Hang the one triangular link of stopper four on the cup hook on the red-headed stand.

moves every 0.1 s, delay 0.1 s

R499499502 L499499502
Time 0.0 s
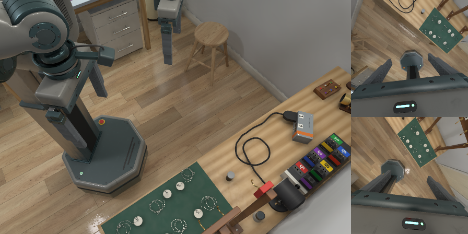C559 R454624322500600500481500402128e380546281 L501636394500600500481500402128e504578479

R499499501
R499499500
R498500497500501499500
R498500493501502499500
R497501488502503498500e491508494
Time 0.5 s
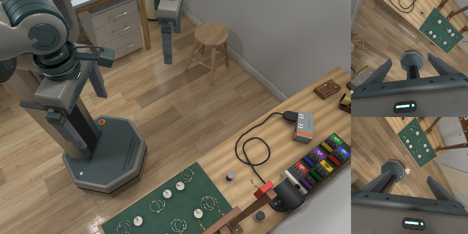C559 R454624321500600500480500402128e380547281 L501636394500600500481500402128e504578479

R497502484502504498500e489510492
R496504481502505498500e486512491
R496506479503506498500e485516489
R495507477504507497500e483520488
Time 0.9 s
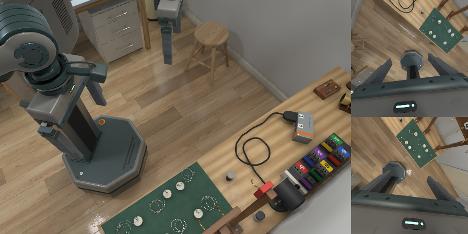C559 R453626315503600503475504403128e375550278 L501636394500600500481500402128e504578479

R495510474504507497500e481524485
R494513472505507497500e481528484
R494517472505507498500e481531483
R494521472506507498500e482535483
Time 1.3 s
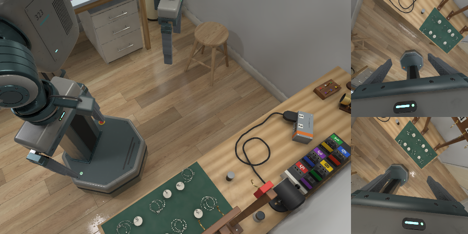C559 R452630306507599509468510406128e367559273 L501636394500600500481500402128e504578479

R494525474506506498500e483538483
R494529475507506498500e485543483
R495534479507505498500
R497539482508504499500
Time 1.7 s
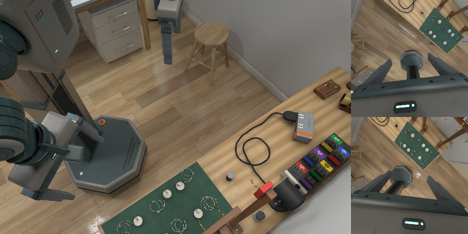C559 R450639296510598517461520410128e360573267 L501636394500600500481500402128e504579479

R500543487508502500500e498553483
R503546492508501500500e504554485
R506549498508500501500e511556486
R510551504508499501500e515560487
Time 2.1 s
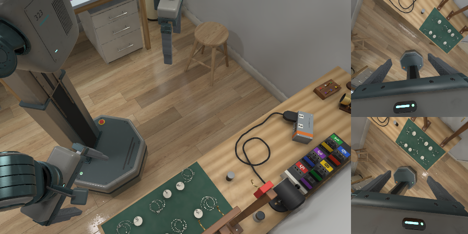C559 R450654291512596527459529414128e358590261 L501636394500600500481500402128e504578479

R514553511507497501500e522561488
R518554518506495501500
R520553523505493502500
R523552528505492502500e543554497
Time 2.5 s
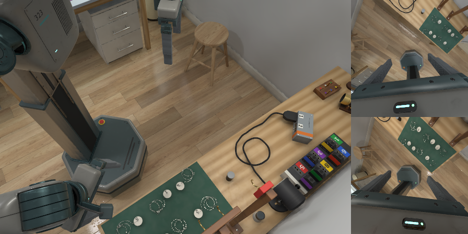C559 R456673294509593536462537415128e364610257 L501636394500600500481500402128e504578479

R528552532504492502500e547549500
R534554535503493501500e551543503
R537556538501495501500e557540507
R537557540500495501500e558536510
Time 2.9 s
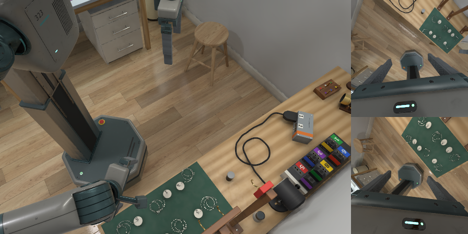C559 R466692305503591542468541414128e379627257 L501636394500600500481500402128e504578479

R537554541498495501500e560531513
R535551541496494501500e559525515
R533547541495493500500e560520518
R530544539493492500500e559515520
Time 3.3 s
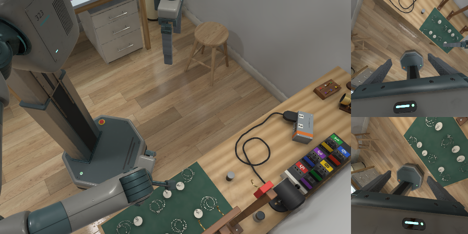C559 R479711318498592540473538411128e399638260 L501636394500600500481500402128e504578479

R528540537492491499500e558510522
R526536533491491498500e556507524
R525533529491490498500e552502524
R523529526490490497500e550499525
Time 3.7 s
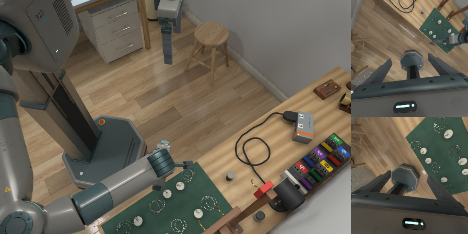C559 R489725330494595531484530406128e419642267 L501636394500600500481500402128e504578479

R522525521490491497500e547495525
R521521518489491496500e544493525
R520518514490491496500e539493524
R519515511490491496500e535493523
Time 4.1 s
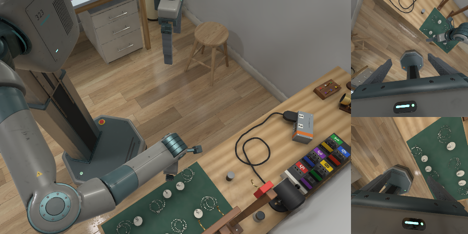C559 R497735337494598519495519402128e435641275 L501636394500600500481500402128e504578479

R517513507491492496500e532491522
R516510506491493496500e528491520
R514508504492494497500e525491519
R512505503493495497500e521493517
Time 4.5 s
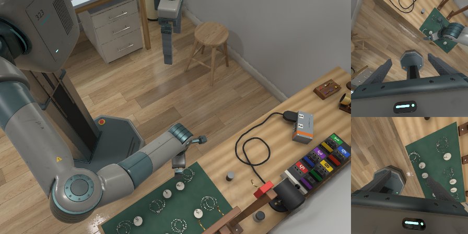C559 R504739339497600508505508400128e446638282 L501636394500600500481500402128e504578479

R510503501494496498500e517493514
R508502501495497498500e513495511
R505501501497497498500e510498509
R503500501e507497506
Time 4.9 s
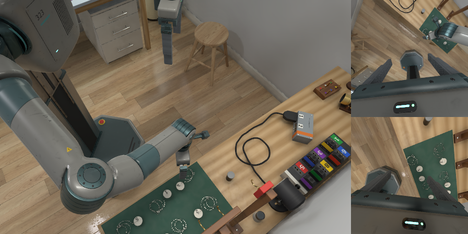C559 R507741340499600501510501401128e452635287 L501636394500600500481500402128e504578479

R501499500499499499500e504499504
hold
hold
hold
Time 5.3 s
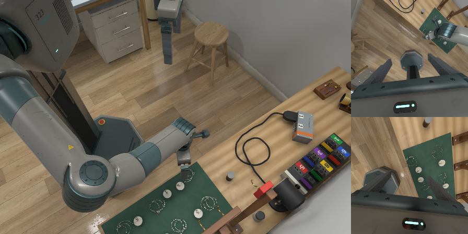C559 R508741340500600500512500401128e453634287 L501636394500600500481500402128e504578479

hold
hold
R498499502
R498498503
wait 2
R499498501
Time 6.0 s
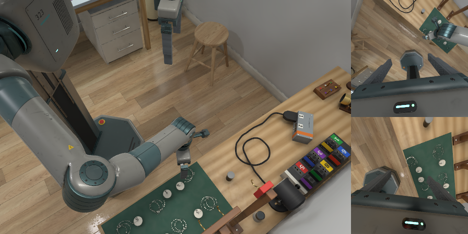C559 R508741340500600500512500401128e453634287 L501636394500600500481500402128e504578479

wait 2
R502502501
R506506501500500500478
R514515501
R522522501500500500460
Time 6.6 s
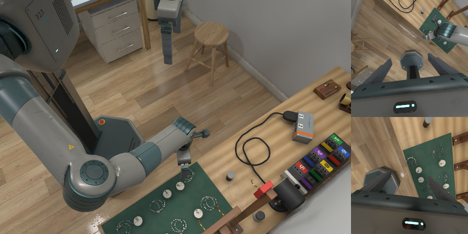C559 R509742340500600500512500401126e454635288 L501636394500600500481500402128e504578479

R530531501500500500463
R533537500500500500460
R530538500499500500463
R525535500499500499500
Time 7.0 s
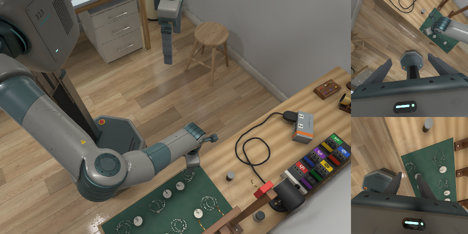C559 R518752340499600501512501401046e459642296 L501636394500600500481500402128e504578479

R517526501
R510518501
R504509501
hold
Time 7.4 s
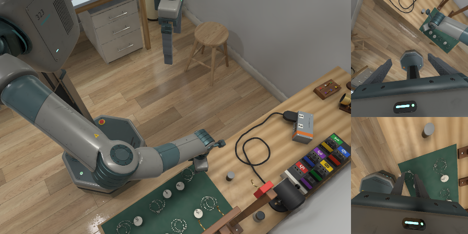C559 R525762340499600500512500401032e462649304 L501636394500600500481500402128e504578479

hold
hold
R499503501
R499509501
R499521502
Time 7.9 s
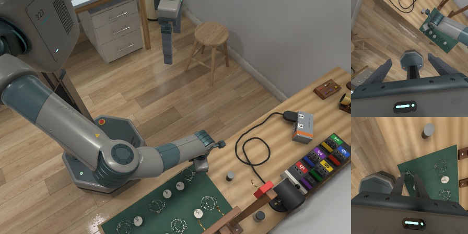C559 R526764340500600500512500401032e463650305 L501636394500600500481500402128e504578479

R498530502
R498535501
R498533501
R499526501
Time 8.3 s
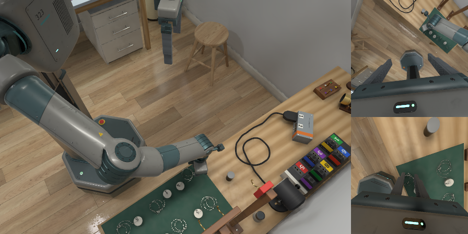C559 R525773340499600500512500401032e463656309 L501636394500600500481500402128e504578479

R499518501
R499512501
R499508501
hold
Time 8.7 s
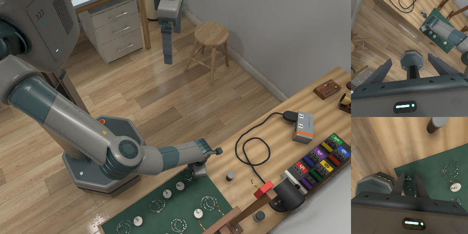C559 R525781340499600500512500401032e462662313 L501636394500600500481500402128e504578479

R499501501
hold
R498499501500500500497
hold
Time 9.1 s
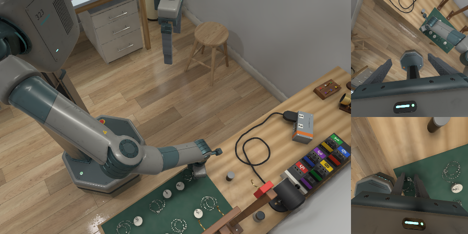C559 R525782340500600500512500401032e462663314 L501636394500600500481500402128e504578479

R499499500500500500497
hold
R499499501500500500497
R499498501
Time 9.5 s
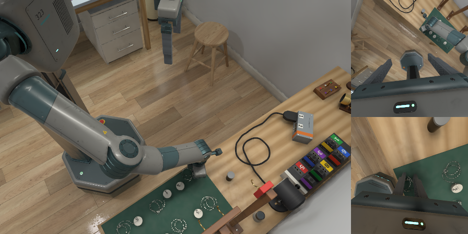C559 R525783340500600500512500401026e462663314 L501636394500600500481500402128e504578479

R499498501500500500497
hold
R499498501500500500497
hold
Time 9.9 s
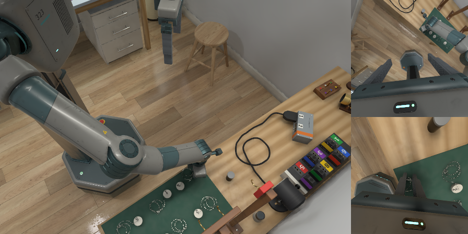C559 R525782340500600500512500401020e462663314 L501636394500600500481500402128e504578479

R499499501500500500497
hold
R498499500500500500497
hold
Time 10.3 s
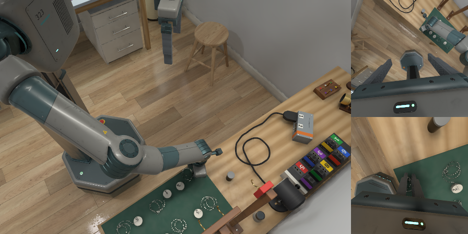C559 R525782340499600500512500401014e462663314 L501636394500600500481500402128e504578479

R498498500500500499497
hold
hold
hold
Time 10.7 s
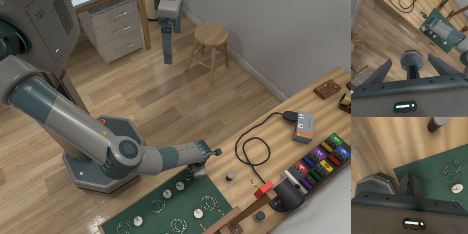C559 R525782340500600500512500401013e462663314 L501636394500600500481500402128e504578479

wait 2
R499494501
R499487501
R499475500
R497463498500501500500
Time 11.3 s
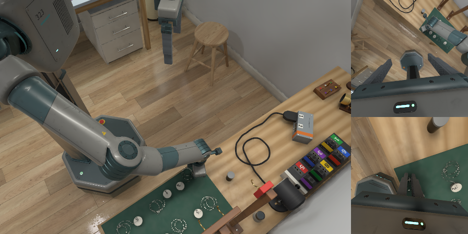C559 R525780340500600500512500401012e462662313 L501636394500600500481500402128e504578479

R496450496500503501500
R493441495500506501500
R492434493500509501500
R490432491500511501500e493457469
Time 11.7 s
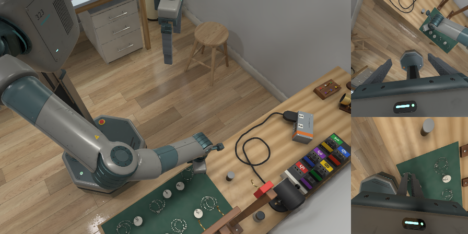C559 R524764339500600500507500400012e461652304 L501636394500600500481500402128e504578479

R488430489500514501500e491457470
R487431488500516501500e489458472
R486430488500517501500e486460473
R486431488500517501500e484463475
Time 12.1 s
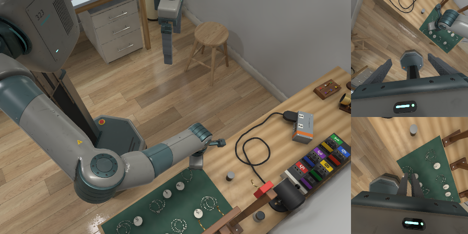C559 R520740335501600500491500400012e458637292 L501636394500600500481500402128e504578479

R486430487500517501500e485463478
R486431487500517501500e483463479
R486431487500517501500
R486431487500517501500
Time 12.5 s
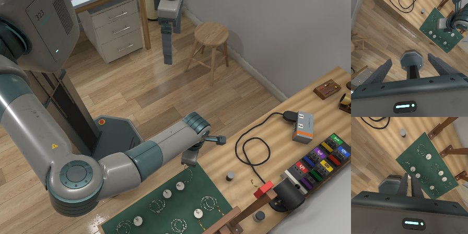C559 R516717330501600500471500404012e451623283 L501636394500600500481500402128e504578479

R486433488500517501500
R488436489500517500500
R488443491500517500500
R490449492500517500500e488474493
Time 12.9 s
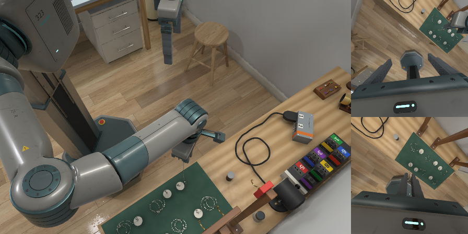C559 R512694325501600500453500412012e444612277 L501636394500600500481500402128e504578479

R491459494499517499500e492480496
R494468495498517499500e493482497
R497476497498516498500
R502479497498516498500
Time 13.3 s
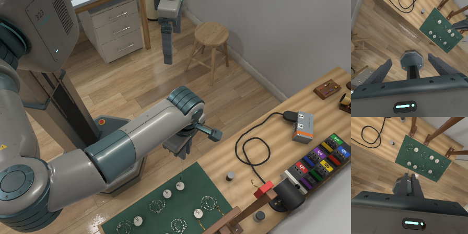C559 R509681323502600498436500423012e439604274 L501636394500600500481500402128e504578479

R507477497497516497500
R512475496496516497500
R518472494496513497500
R523471492496511497500
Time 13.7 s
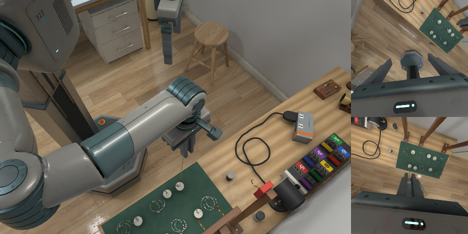C559 R512673321505600494422500437013e439600275 L501636394500600500481500402128e504578479

R528473489496507497500
R532476487495505497500
R536481483495502497500
R540484480495501497500
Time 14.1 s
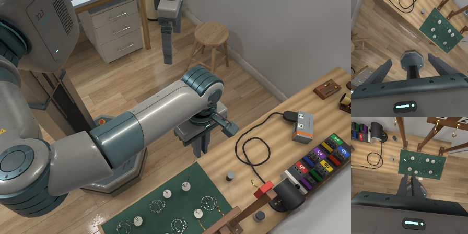C559 R522665317507599489417500444013e444596279 L501636394500600500481500402128e504578479

R542489478496500496500
R542492477496500496500e521499519
R540496477496500497500e521501520
R539497478496500497500e522501522
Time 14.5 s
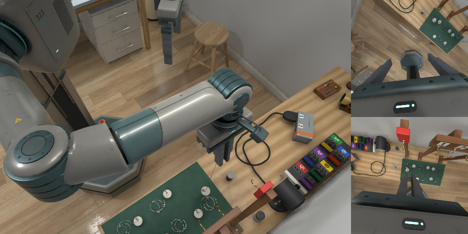C559 R536661308510598485417500445012e450595285 L501636394500600500481500402128e504578479

R535499479
R531499480497500497500
R526499482
R521499484
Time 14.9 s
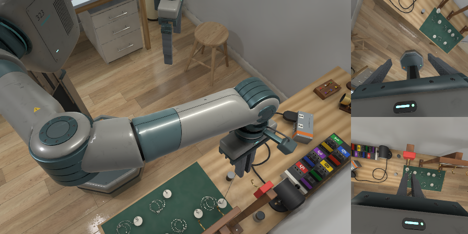C559 R549661301512598482417500445012e457595291 L501636394500600500481500402128e504578479

R515498487
R511499490
R507499494
R503499497
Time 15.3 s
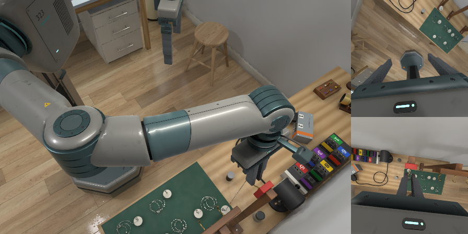C559 R554661296513597481417500445012e460596295 L501636394500600500481500402128e504578479

R501498499
hold
R499498501499500499500
hold
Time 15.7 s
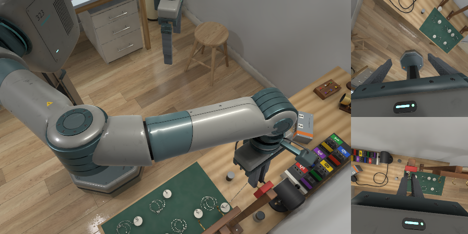C559 R555661295513597481417500445012e461597296 L501636394500600500481500402128e504578479

hold
hold
hold
hold
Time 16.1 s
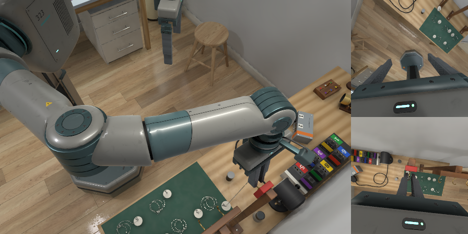C559 R555661295514597480417500445012e461597296 L501636394500600500481500402128e504578479

hold
hold
hold
hold
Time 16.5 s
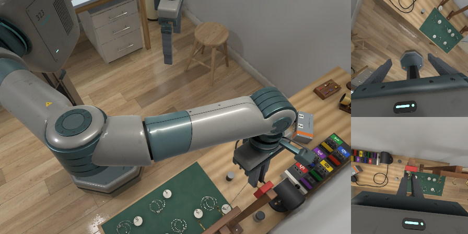C559 R555661295514597480417500445012e461597295 L501636394500600500481500402128e504578479

hold
hold
hold
hold
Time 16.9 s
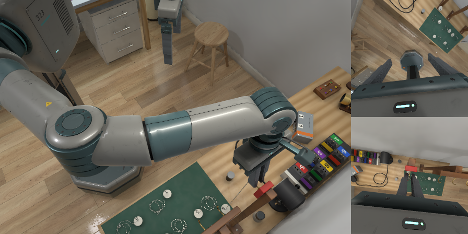C559 R555661295514597481417501445012e461597295 L501636394500600500481500402128e504578479

hold
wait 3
R498499501
R498499500
R498500499
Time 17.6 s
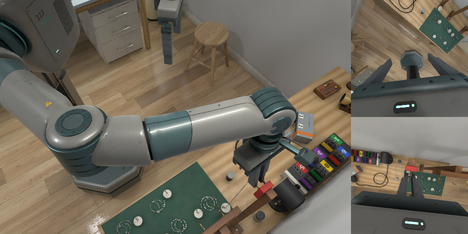C559 R555661295514597481417500445012e461597295 L501636394500600500481500402128e504578479

R498501499
R498502500
R498502501
R498502502499500500500
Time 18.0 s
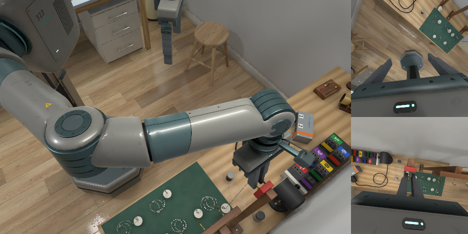C559 R555662294514597481417500445012e461597295 L501636394500600500481500402128e504578479

R497501502498500499500
R497501503497500498500
R497500503496500497500
R498500502494500496500
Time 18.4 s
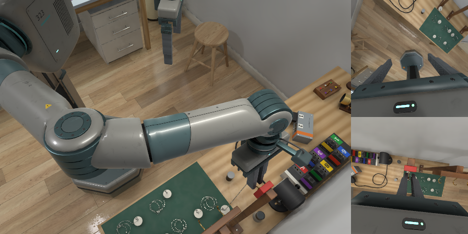C559 R555663294514597479417500445012e460597294 L501636394500600500481500402128e504578479

R498500502492500494500
R499500502489500492500
R498500503488500491500
R498500502487500491500
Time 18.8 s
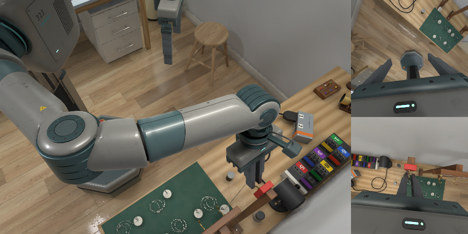C559 R554664294520593470417500445012e458596292 L501636394500600500481500402128e504578479

R499500502486500491500
R499500501486500491500
R499500501486500491500
R499500501486500490500
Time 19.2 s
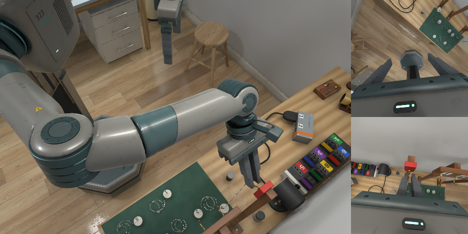C559 R554664294530584456417500445012e456595291 L501636394500600500481500402128e504578479

R499501501486500490500
R499500501486500490500
R499500501486500491500
R500500501486500491500
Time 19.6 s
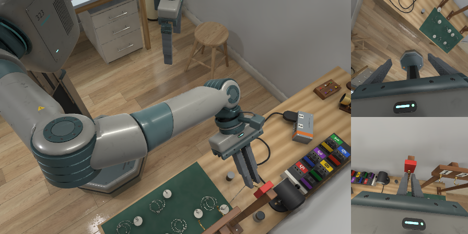C559 R554665294539572442417501445012e457596291 L501636394500600500481500402128e504578479

R500500500485500491500
R500500500485500490500
R499499500486500490500
R499499501488500491500
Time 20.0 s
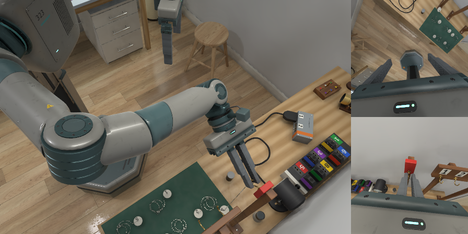C559 R555665294546556431417500445012e459598293 L501636394500600500481500402128e504578479

R499499500490500493500
hold
hold
R499498501499500499500
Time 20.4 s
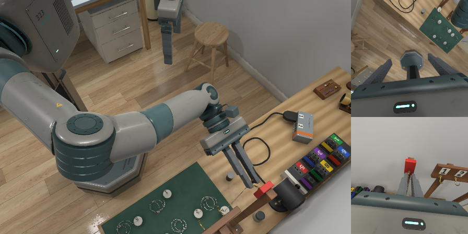C559 R555666294550543425417500444012e461600295 L501636394500600500481500402128e504578479

hold
hold
hold
hold
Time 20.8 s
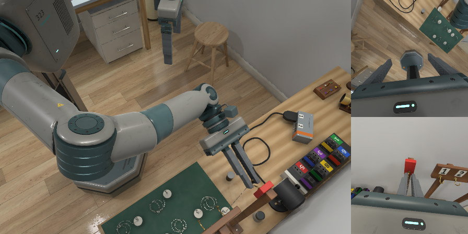C559 R555665293551542425417500444012e461601295 L501636394500600500481500402128e504578479

hold
R499498502500500500518
hold
hold
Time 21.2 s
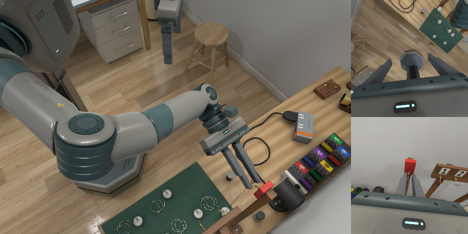C559 R555665294551542425417500444030e461601295 L501636394500600500481500402128e504578479

R498499501
R498498501
R496497504501500501500
R494493509503500502500
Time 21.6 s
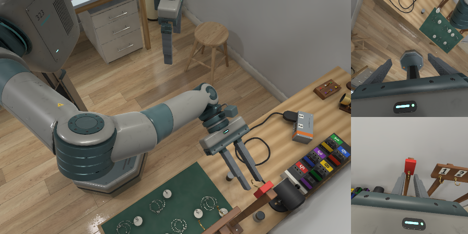C559 R555665294551542425417500444030e461600295 L501636394500600500481500402128e504578479

R489487516506500505500
R484480522509500507500
R482471526512500509500
R481465526514500509500
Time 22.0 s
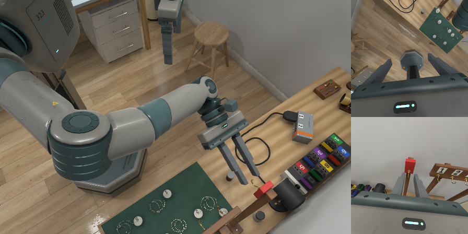C559 R552662298549549428417500444030e460597294 L501636394500600500481500402128e504578479

R484462522514500509500e490472498
R487464518513500509500
R491471513510500507500
R494480509507500505500
